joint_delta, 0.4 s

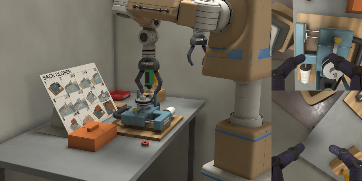R joints 116 20 -122 92 -67 24 98, 430 -217 247, 0 0 -100, 48 88 0, 47, tips 0 -32 146, 0 32 147. L joints 101 29 -111 110 -71 4 22, 356 214 175, -1 -1 -100, 85 52 -1, 44, tips 0 31 146, 0 -30 147. Torso joints 603. Base. Camera -680 1214 512, 73 -65 -23, -66 -75 0

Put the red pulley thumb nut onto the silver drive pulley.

R503499500499498503499501t500500500i500500500 L516682447685505423460501t500500499i500499500 T498 B500500500
